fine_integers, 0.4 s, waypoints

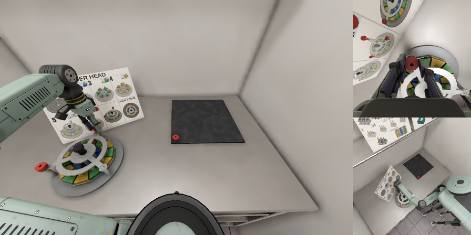R 623 371 100, 0 0 -100, -46 -89 0, 30. Base. Camera 239 -2 509, 73 -2 -68, -2 -100 0
62273,37099,10030,-30514,7352,-10,2996,0,0,0

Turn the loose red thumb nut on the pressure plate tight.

62374,37192,10030,-30514,7350,-13,2199,4,21,2
